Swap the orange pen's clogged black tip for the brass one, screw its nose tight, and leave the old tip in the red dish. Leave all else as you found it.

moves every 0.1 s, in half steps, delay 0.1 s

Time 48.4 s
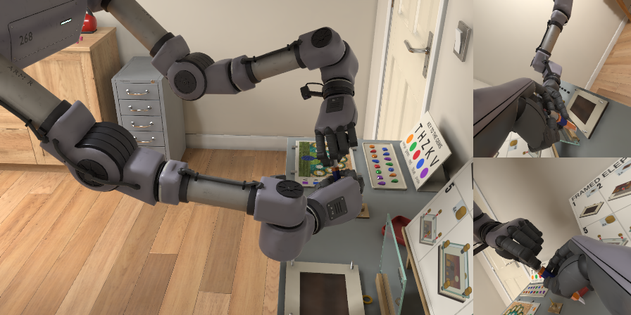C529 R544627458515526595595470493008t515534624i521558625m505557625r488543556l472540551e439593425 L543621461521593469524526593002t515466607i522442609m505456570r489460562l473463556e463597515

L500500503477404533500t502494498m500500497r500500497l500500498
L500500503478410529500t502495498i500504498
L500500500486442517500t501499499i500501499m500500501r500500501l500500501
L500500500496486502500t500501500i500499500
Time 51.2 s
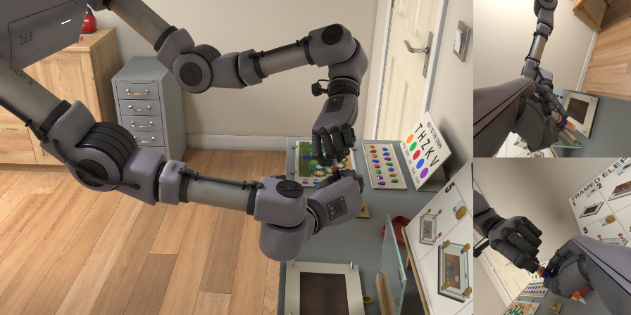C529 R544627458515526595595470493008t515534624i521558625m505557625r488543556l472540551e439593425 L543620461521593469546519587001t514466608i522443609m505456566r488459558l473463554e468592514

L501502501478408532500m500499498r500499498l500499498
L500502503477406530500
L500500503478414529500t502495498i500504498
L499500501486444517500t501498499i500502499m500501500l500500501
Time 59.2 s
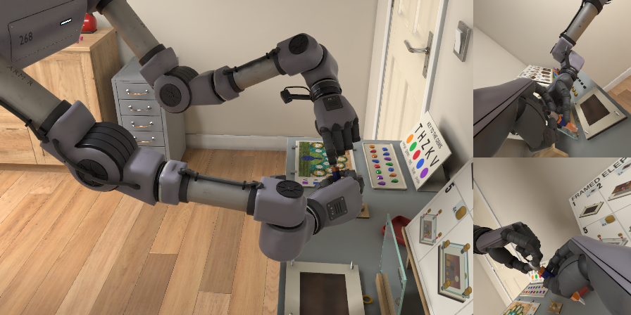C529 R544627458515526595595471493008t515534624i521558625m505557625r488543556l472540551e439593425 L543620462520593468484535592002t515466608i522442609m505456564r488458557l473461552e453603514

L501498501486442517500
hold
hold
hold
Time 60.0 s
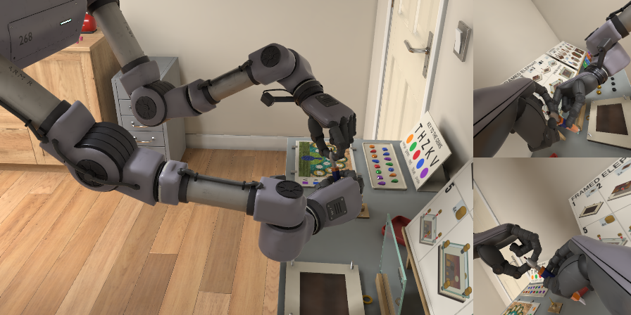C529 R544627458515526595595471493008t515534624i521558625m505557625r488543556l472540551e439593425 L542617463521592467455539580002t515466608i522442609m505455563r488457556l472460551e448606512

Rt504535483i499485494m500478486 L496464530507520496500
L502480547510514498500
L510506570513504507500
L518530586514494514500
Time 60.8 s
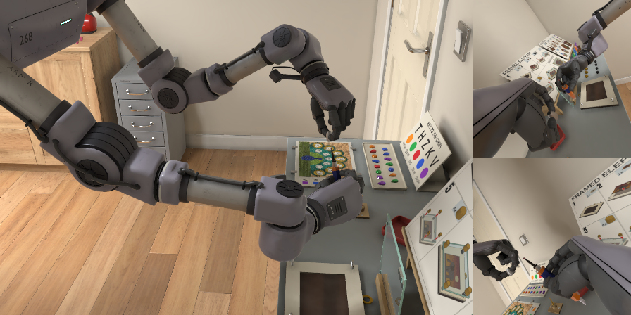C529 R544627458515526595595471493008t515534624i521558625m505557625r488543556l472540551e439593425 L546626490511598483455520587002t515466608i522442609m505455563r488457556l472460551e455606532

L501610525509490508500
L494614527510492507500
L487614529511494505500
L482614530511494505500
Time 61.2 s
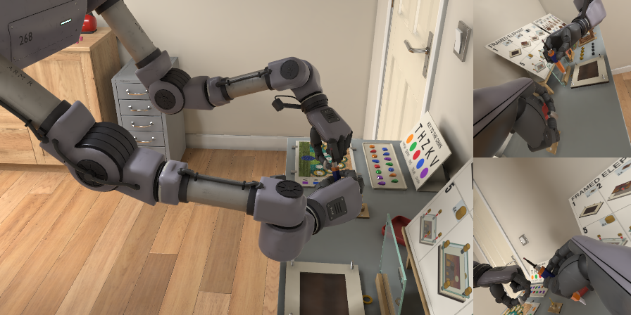C529 R544627458515526595595471493008t515534624i521558625m505557625r488543556l472540551e439593425 L545648495506599489449513585002t515466608i522442609m505455563r488457556l472460551e452608533

L482602524510494504500
L485588519509496503500
L490568510
L497546503
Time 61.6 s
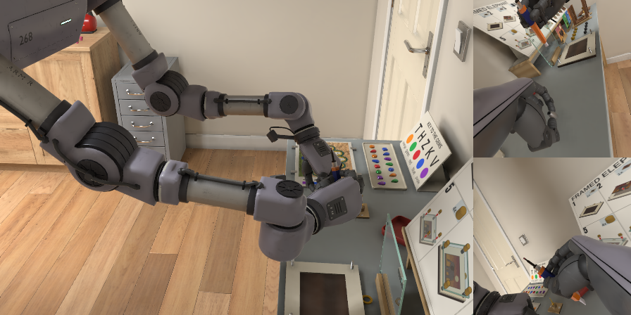C529 R544627458515526595595471493008t515534624i521558625m505557625r488543556l472540551e439593425 L541669501502600496446505584002t515466608i522442609m505455563r488457556l472460551e450609533

L500528500
L500514500t501497499
Lt500499500i500501500
L500500500t500501500i500499500
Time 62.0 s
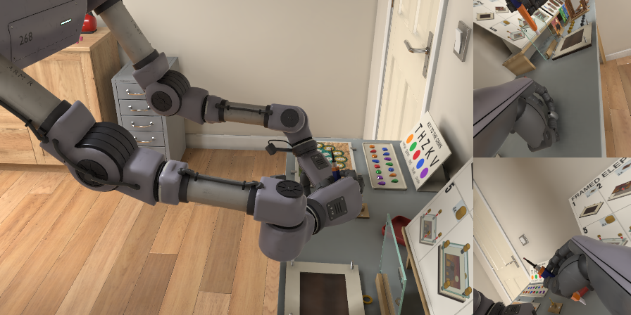C529 R544627458515526595595471493008t515534624i521558625m505557625r488543556l472540551e439593425 L541675501503600496446505584002t515466608i522442609m505455563r488457556l472460551e451608533

hold
Lt500501500i500499500
Lt500501500i500499500
Lt500503500i500497500
Lt501505500i501495500m500501503r500501503l500501502
Lt501504500m500501507r500501505l500501504
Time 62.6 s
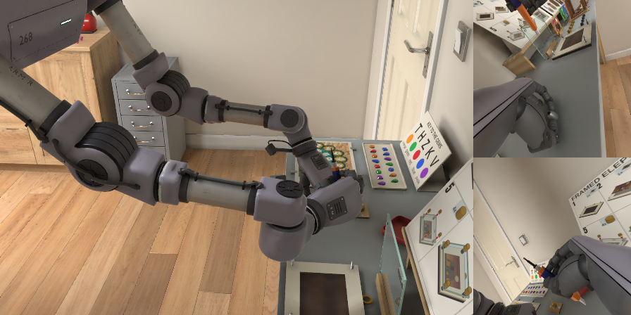C529 R544627458515526595595471493008t515534624i521558625m505557625r488543556l472540551e439593425 L541675501503600496446505584009t515471608i522437610m505456565r488458558l473461552e451608533

Lm500502507r500501505l500502506
Lm500500506r500501505l500501505
Lm500500505r500501505l500501504
Lr500501504
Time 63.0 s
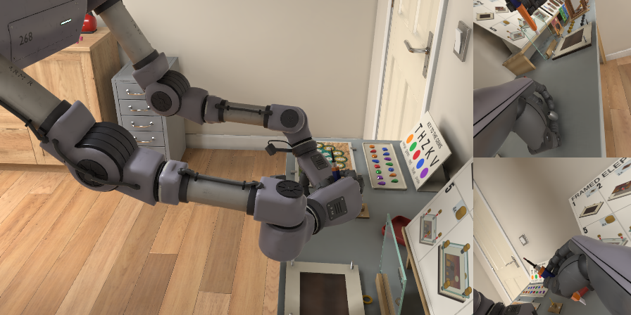C529 R544627458515526595595471493008t515534624i521558625m505557625r488543556l472540551e439593425 L541675501503600496446505584011t515472608i523435610m505457573r489460565l473463558e451608533

hold
Ll500500501
L500498500
L500490500
L500478500t500498500i500502500
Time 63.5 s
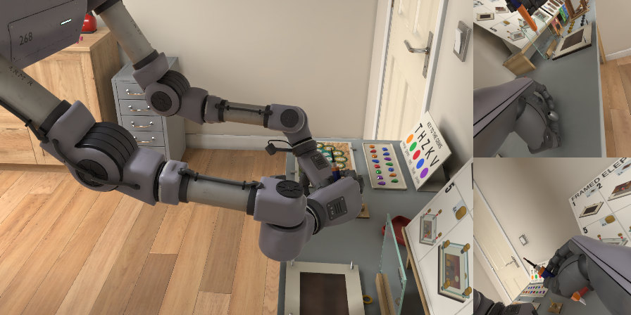C529 R544627458515526595595471493008t515534624i521558625m505557625r488543556l472540551e439593425 L541674501503600496446505584011t515472608i523435610m505457574r489460566l473463559e451608533

L504454498t500499500i500501500
L508432494497500500500t501497499i500504498m500500499r500500499l500500499
L515412490494504497500t500498500i500502500m500500501r500500501l500499500
L521398487490506496500t500499499i500502499m500499500r500500499l500500499
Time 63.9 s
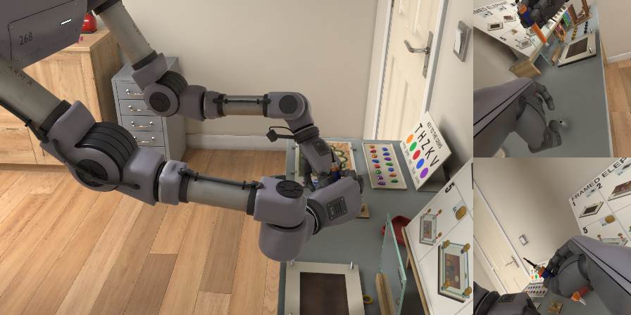C529 R544627458515526595595471493008t515534624i521558625m505557625r488543556l472540551e439593425 L543657499505600493447509585007t516469608i522438609m505457574r489460566l473462559e450609534

L521388484489508495500t500501501i500500501m500500501r500500501l500500501
L517384483489510495500t500501500i500501500
L510384484491512495500t500497499i500503499m500500498r500500499l500500499
L505390486491512495500t500499500i500501500m500500499r500500499l500500499
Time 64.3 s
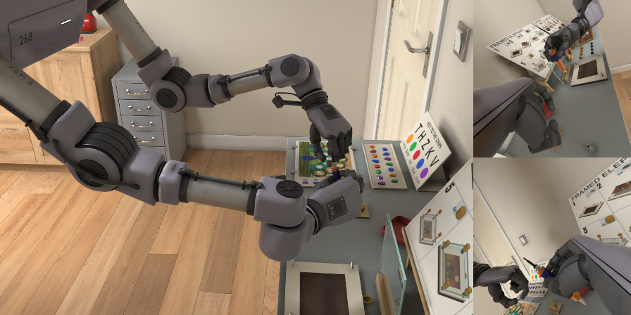C529 R544627458515526595595471493008t515534624i521558625m505557625r488543556l472540551e439593425 L546634496508599486454516587006t516470608i522440609m505456574r489460566l473462559e455606536

L498398479493514493500i500499501m500500501r500500501l500500501
L491410469491516492500i500498501m500500501r500500501l500500501
L487440444490516490500m500500501
L485466417488518489500
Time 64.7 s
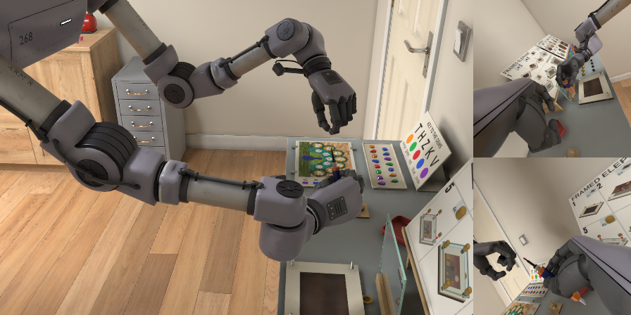C529 R544627458515526595595471493008t515534624i521558625m505557625r488543556l472540551e439593425 L545615488513597479465525590006t516469608i522439610m505456574r489460566l473462560e459604532

L484480401488520486500
L484486404488518486500
L486490425490514490500
L490492449494508494500
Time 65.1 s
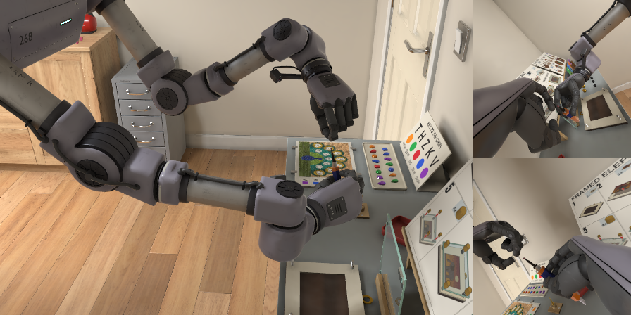C529 R544627458515526595595471493008t515534624i521558625m505557625r488543556l472540551e439593425 L542611466519593468481535592006t516469608i522439610m505457574r489460566l473462560e457603519

L495496476497504497500
hold
hold
hold
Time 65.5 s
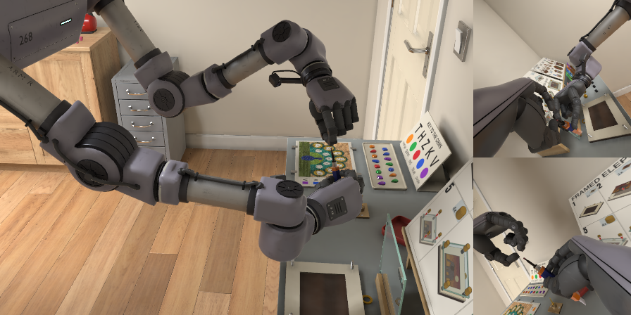C529 R544627458515526595595471493008t515534624i521558625m505557625r488543556l472540551e439593425 L541611464519593467482536591006t516469608i522439610m505457574r489460566l473462560e456602516

L501508499
L503516497497500500500
L506526494496502502500
L507530493497502500500
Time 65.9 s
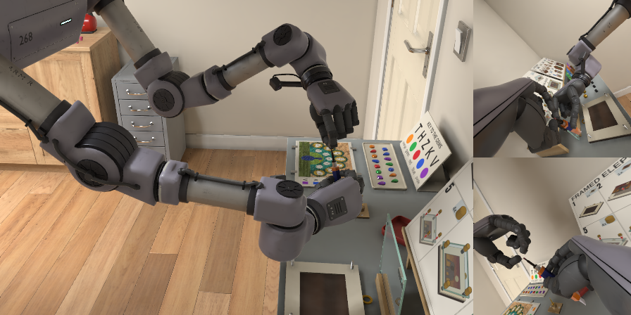C529 R544627458515526595595471493008t515534624i521558625m505557625r488543556l472540551e439593425 L542615463518592465483538591006t516469608i522439610m505457574r489460566l473462560e456603517

L504524493
L503518494
hold
hold
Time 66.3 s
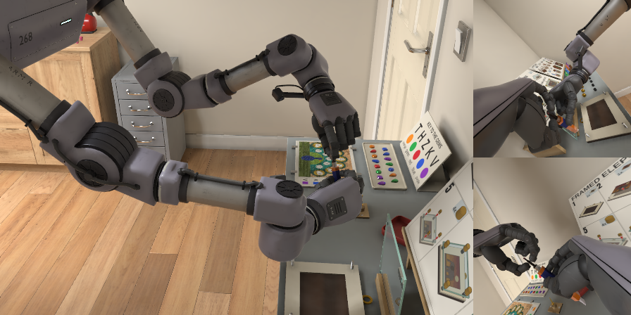C529 R544627458515526595595471493008t515534624i521558625m505557625r488543556l472540551e439593425 L543618462518592465483538591006t516469608i522439610m505457574r489460566l473462560e456603517

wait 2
Lt500498500i500502500
Lt500495500i500505500
Lt500495500
Lt500496500i500505500
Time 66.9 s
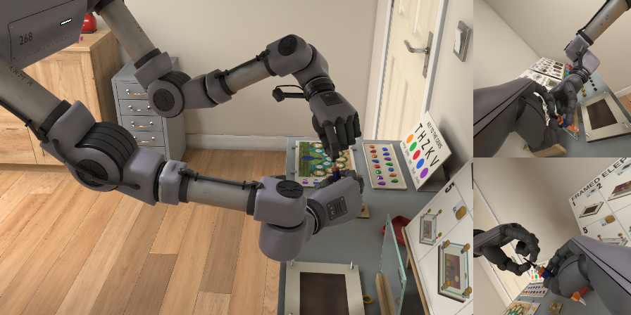C529 R544627458515526595595471493008t515534624i521558625m505557625r488543556l472540551e439593425 L543618462519592465483538591002t516466608i522442610m505457574r489460566l473462560e456603517

Lt500497500i500505500
Li500505500
Lt500497500i500505500
Lt500500499i500501499
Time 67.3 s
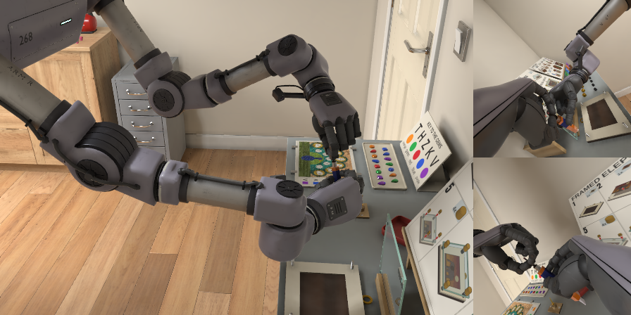C529 R544627458515526595595471493008t515534624i521558625m505557625r488543556l472540551e439593425 L543618462519592465483538591000t515463609i521447610m505457574r489460566l473462560e456603517

Lt501498498i500502497m500500498r500500498l500500498
Lm500500497r500500497
Lt501496499i500503499m500500497r500500497l500500497
L497492503t500497499m500500497r500500497
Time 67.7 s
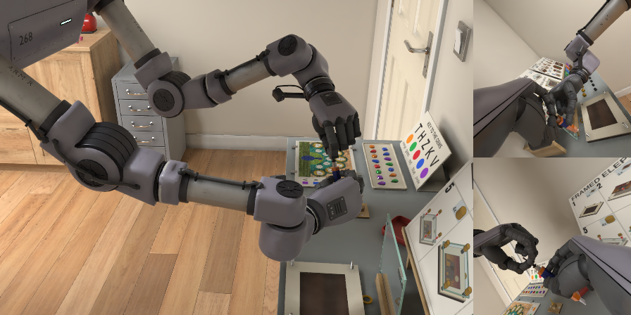C529 R544627458515526595595471493008t515534624i521558625m505557625r488543556l472540551e439593425 L543618462519592465483538591000t516463608i521447609m505456572r489460564l473462558e456603517

L496482507m500500497r500500497l500500498
L495470511m500500497r500500497l500500498
L495464517499498504500i500503498m500500497r500499498
L508478521495488511500
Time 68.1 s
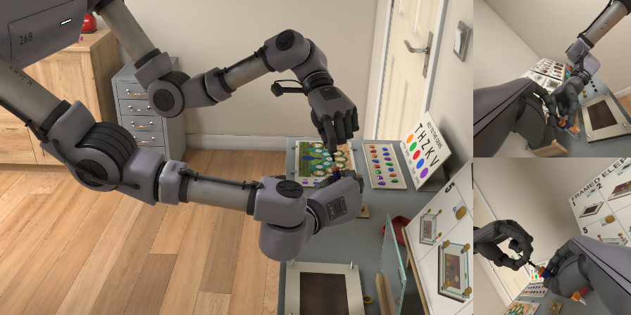C529 R544627458515526595595471493008t515534624i521558625m505557625r488543556l472540551e439593425 L541612465518592465482538591000t515462608i521448610m505456568r489460560l473462555e456603518

L523500522492476520500r500499499l500499499
R496494496 L540530525489462531500
R488486492501498499500 L553554528485450539500
R474476486501498496500 L550574531483448539500
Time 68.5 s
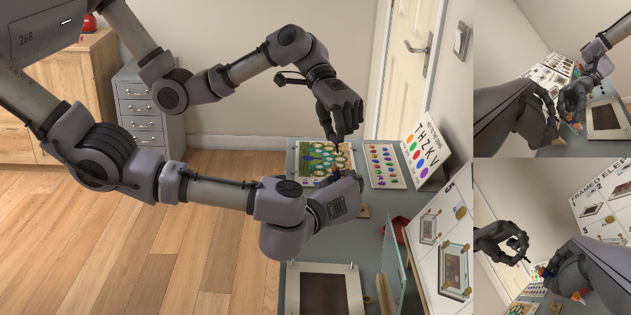C529 R543626457515526595595470493008t515534624i521558625m505557625r488543556l472540551e437595425 L548616469509592462456538581000t515462608i521448609m505456567r488459559l473461554e459603523

R464466482503498494500 L540588530484450534500
R453460483504498496500 L526606528485452530500
R447454483504498496500 L513614524486456526500
R439454486501498496500i499484493m500479487 L503616525489458523500
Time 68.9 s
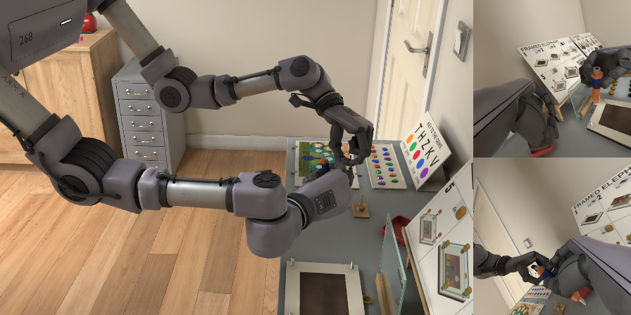C529 R535618453515524596594467493008t515534624i521558625m505557625r488543556l472540551e425604427 L555636475501588452422531554000t515462608i521448609m505456567r488459559l473461554e457604526

R435450487501498496500 L496614527492460520500
R430452492 L493588521495470514500
R430452492500498497500 L493560516497480509500
R443462496 L497530509499490504500
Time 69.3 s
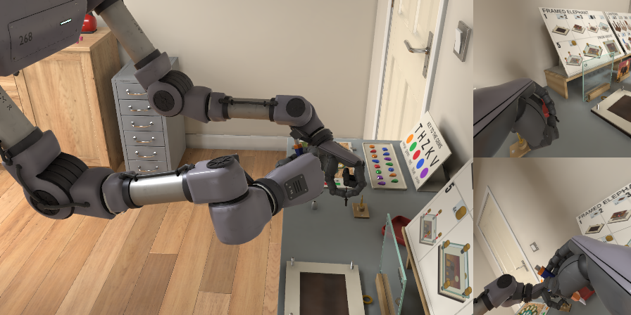C529 R518606451515524596593465494008t515534624i521558625m505557625r488543556l472540551e411612430 L555658481502585447407521530000t515462608i521448609m505456567r488459559l473461554e453607527

R463476498
R486488500501498499500
R497496500
hold
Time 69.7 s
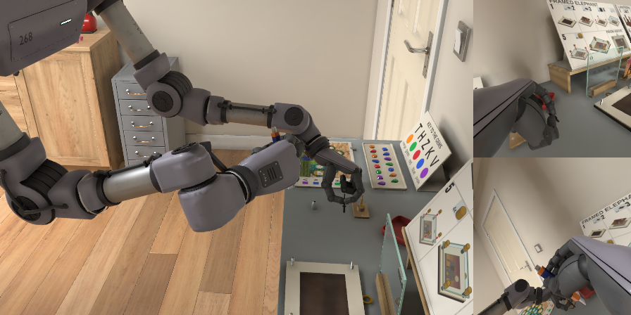C529 R513603450515524596593464495008t515534624i521558625m505557625r488543556l472540551e407613430 L555659481502585447406520529000t515462608i521448609m505456567r488459559l473461554e453607527

R500500500
B501500500
B508500500
B522500500
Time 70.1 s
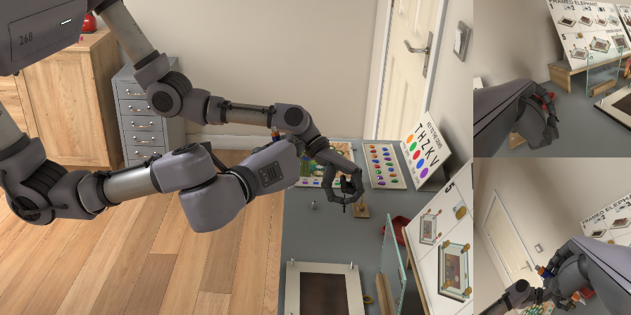C529 R515603450514524596593464495008t515534624i521558625m505557625r488543556l472540551e408613430 L556660481502585447406520529000t515462608i521448609m505456567r488459559l473461554e454607526

B537500500
B549500501
B555501501
R503498500500498500500 B554501501
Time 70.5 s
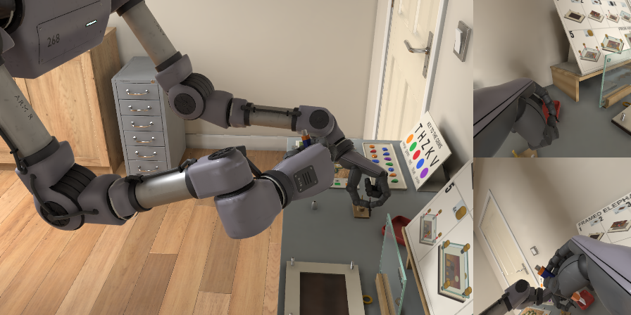C529 R533602445514524596593464495008t515534624i521558625m505557625r488543556l472540551e427613424 L575659475503585447406521528000t515462608i521448609m505456567r488459559l473461554e473607521

B549500500
B538500500
B524500500
hold
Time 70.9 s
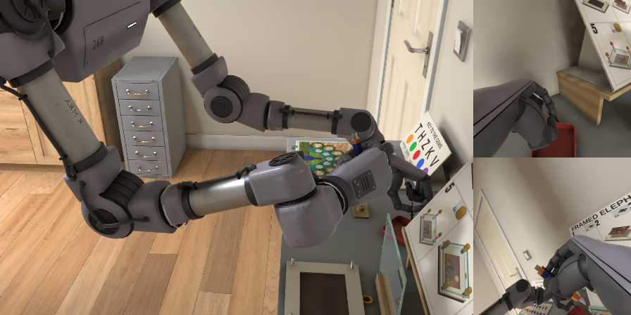C529 R550602440513524596593464496008t515534624i521558625m505557625r488543556l472540551e445613419 L592659470502585447406521528000t515462608i521448609m505456567r488459559l473461554e490607516

hold
hold
hold
hold
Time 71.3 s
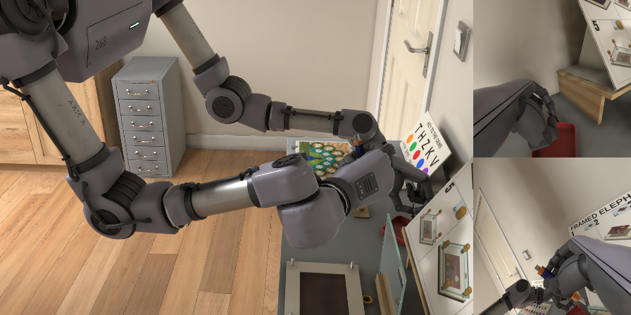C529 R550603440514524596593464496008t515534624i521558625m505557625r488543556l472540551e444613419 L591659471502585447406520528000t515462608i521448609m505456567r488459559l473461554e489607516

hold
hold
hold
L499512501
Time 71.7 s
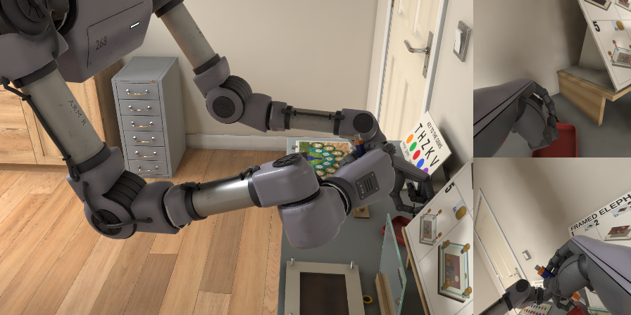C529 R550602440514524596593464496008t515534624i521558625m505557625r488543556l472540551e444613419 L591659470502585447406521528000t515462608i521448609m505456567r488459559l473461554e489607516

L496528502
L496540502
L497544500
L497534500
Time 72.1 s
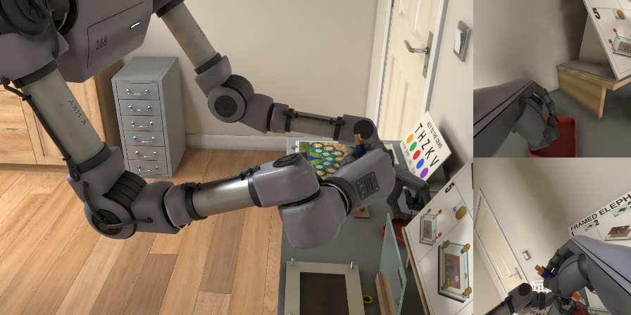C529 R550602440514524596593464496008t515534624i521558625m505557625r488543556l472540551e444613419 L590667471502585447406520528000t515462608i521448609m505456567r488459559l473461554e491605516

L499518501
L500508500t501499500i500501500
Lt500501500i500499500
hold
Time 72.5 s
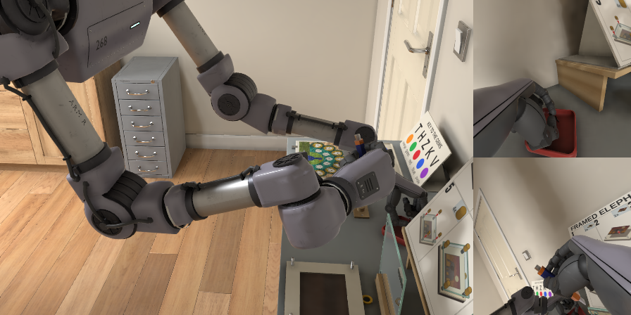C529 R550602440514524596593464496008t515534624i521558625m505557625r488543556l472540551e444613419 L590670471502585447406520528000t515463608i521447610m505456567r488459559l473461554e492605516

Lt500501500i500499500
Lt500501500i500499500
Lt500504500i500497500
Lt500505500i501493500m500500502r500501502l500500502
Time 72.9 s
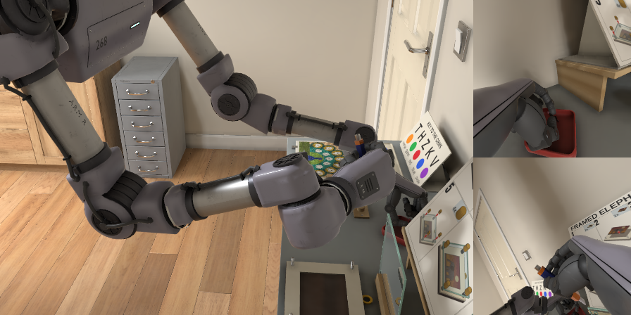C529 R550602440514524596593464496008t515534624i521558625m505557625r488543556l472540551e444613419 L590670471502585447406520528000t515464608i522445610m505456567r488459559l473461554e492605516

Lm500500505r500501504l500501503
Lt500501500m500500505r500501505l500501504
Lm500500504r500500504l500501503
Lm500500503r500500503l500500502
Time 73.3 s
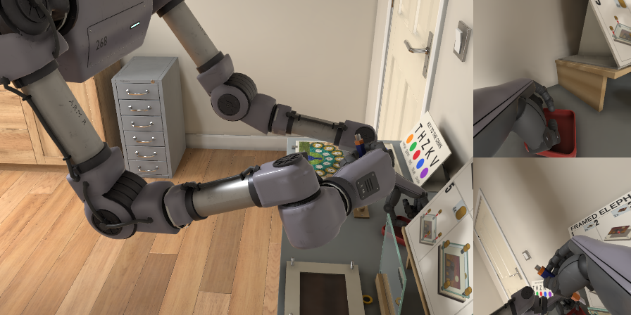C529 R550602440514524596593464496008t515534624i521558625m505557625r488543556l472540551e444613419 L590670471502585447406520528005t515468608i522439610m505457572r489460564l473462558e492605516

hold
Ll500500501
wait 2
L500488500
L500478503t500501501i500499500
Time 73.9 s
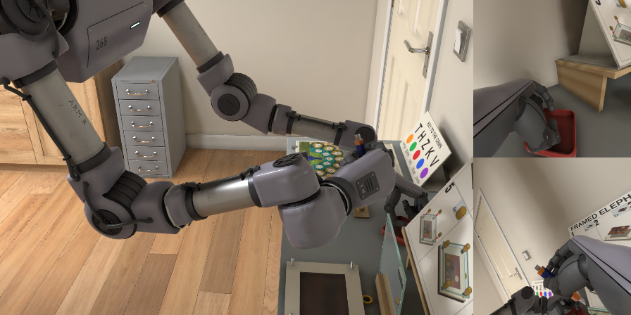C529 R550602440514524596593464496008t515534624i521558625m505557625r488543556l472540551e444613419 L590668471502585447406520528005t515468608i522439610m505457574r489460566l473463559e492605516

L497468509507508498500
L493464516513518495500
L489472529520532494500
L483482544528546491500t501500500
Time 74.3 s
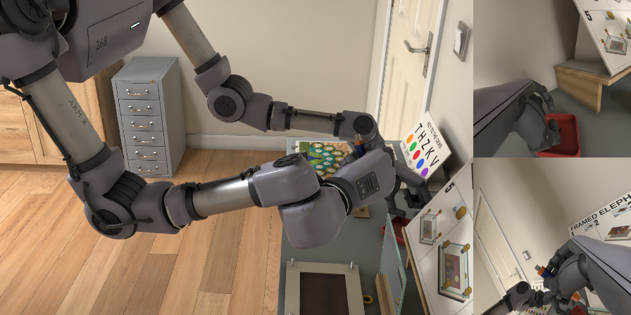C529 R550603440514524596593464496008t515534624i521558625m505557625r488543556l472540551e444613419 L588662475498589455412520543006t515468609i522438610m505457574r489460566l473463559e490606519

L481486554531556488500
L476488557531562488500
L472492553528564488500
L464496543525566488500
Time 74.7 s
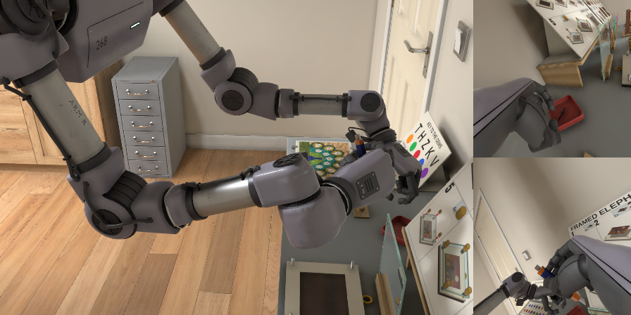C529 R550602440514524596593464496008t515534624i521558625m505557625r488543556l472540551e444613419 L583660487493598479441513580006t516468609i522438610m505457574r489460566l473463559e495604525

L458500532522566488500
L455504524517566488500
L454506519512564490500
L458504518511560491500
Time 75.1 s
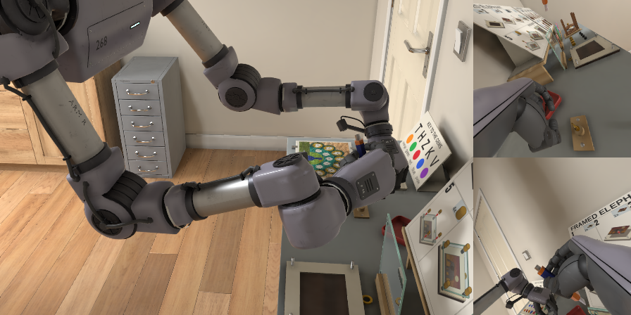C529 R550603440514524596593464496008t515534624i521558625m505557625r488543556l472540551e444613419 L572661494498600497492503600006t516468609i522438610m505457574r489460566l473463559e496604527

L471502513508546494500
L482500507504530496500
L490500504501516499500
hold
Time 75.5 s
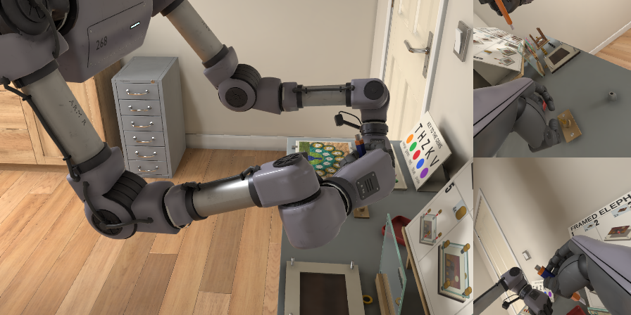C529 R550602440514524596593464496008t515534624i521558625m505557625r488543556l472540551e444613419 L569661496500600500512500599006t516468609i522438610m505457574r489460566l473463559e496604526

hold
hold
L499510499
L500520497
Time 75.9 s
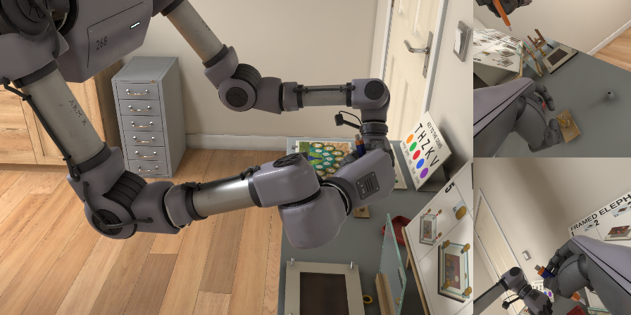C529 R550602440514524596593464496008t515534624i521558625m505557625r488543556l472540551e444613419 L569662496500600500512500599006t516468609i522438610m505457574r489460566l473463559e496603526

L500528497
L501534499
L500530500
L500518500
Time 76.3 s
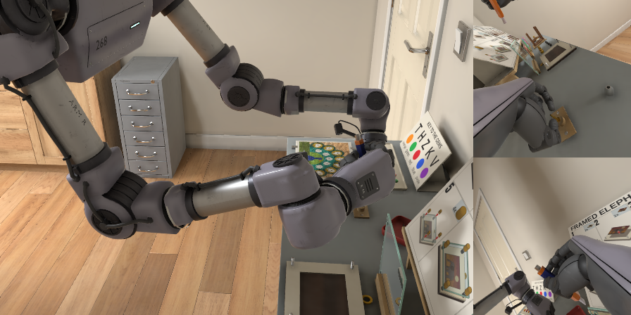C529 R550603440514524596593464496008t515534624i521558625m505557625r488543556l472540551e444613419 L569668496500600500512500599006t516468609i522438610m505457574r489460566l473463559e497602525

L501510501
hold
hold
hold
hold
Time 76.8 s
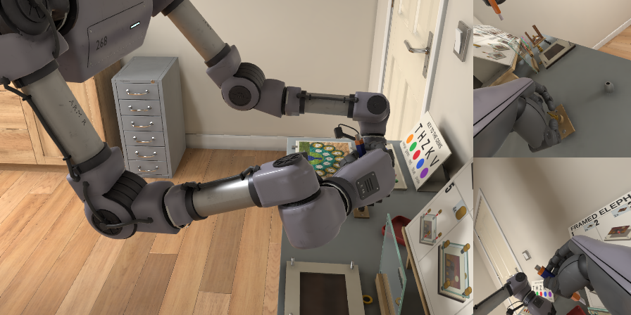C529 R550602440514524596593464496008t515534624i521558625m505557625r488543556l472540551e444613419 L569669496500600500512500599006t516468609i522438610m505457574r489460566l473463559e498602525

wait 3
L497500500
Lt500498500i500502500
Lt500495500i500505500
Li500505500
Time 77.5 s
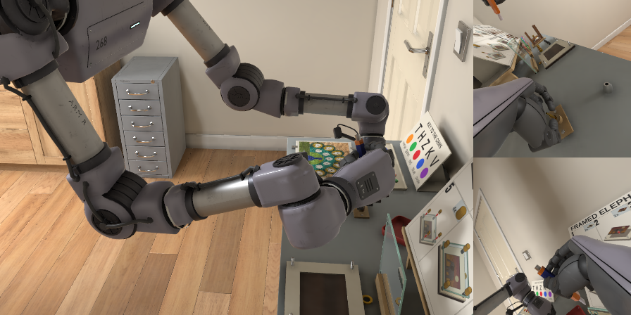C529 R550602440514524596593464496008t515534624i521558625m505557625r488543556l472540551e444613419 L568669496500600500512500599001t516466609i522441610m505457574r489460566l473463559e497602525

Lt500496500i500505500
Lt500497500i500505500
Lt500497500i500505500
Lt500496499i500505499
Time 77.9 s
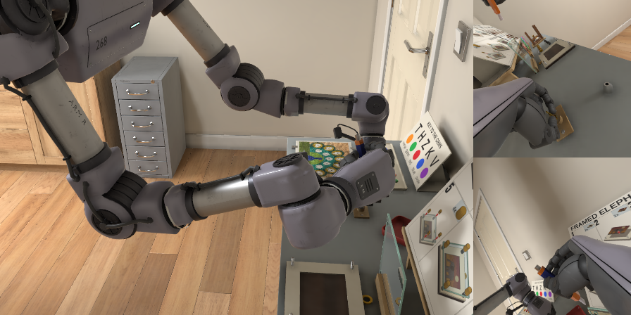C529 R550602440514524596593464496008t515534624i521558625m505557625r488543556l472540551e444613419 L569669496500600500512500599000t516462609i521447610m505457574r489460566l473463559e497602525

Lt500500499i500501499
Lt500498498i500502498m500500498r500500498l500500498
Lm500500497r500500497
Lt501496498i500503498m500500497l500500497
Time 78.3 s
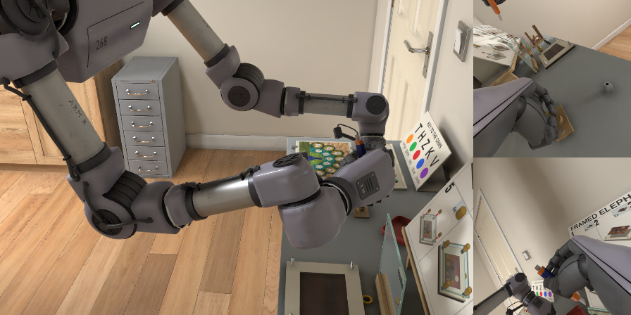C529 R550602440514524596593464496008t515534624i521558625m505557625r488543556l472540551e444613419 L569669496500600500512500599000t515462608i521447609m505456572r489460564l473462558e497602525

L500492500t501497499m500500497r500500497
L500482500i500504499m500500497r500500497l500500498
L501470501m500500497l500499498
L501460501m500500497r500499498
